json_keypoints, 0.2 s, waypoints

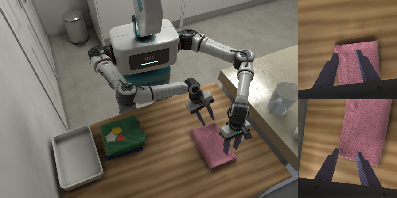R 417 233 912, 24 36 -90, 10 -93 -35, 45. L 598 269 908, 17 2 -98, 11 -99 0, 45. Base. Camera 1001 -236 1952, -61 16 -78, 28 96 -2
{"right": {"points": [388.6, 189.3, 1020.5, 413.5, 263.1, 923.6, 420.1, 202.9, 901.0]}, "left": {"points": [577.6, 266.7, 1025.9, 601.9, 236.7, 907.7, 594.4, 301.6, 907.7]}, "base": [0.0, 0.0, 0.000]}

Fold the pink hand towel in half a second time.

{"right": {"points": [388.4, 189.5, 1020.3, 413.4, 263.2, 923.4, 419.9, 203.0, 900.8]}, "left": {"points": [579.7, 275.3, 1019.1, 602.6, 245.2, 901.7, 596.0, 302.1, 899.8]}, "base": [0.0, -0.1, 0.000]}
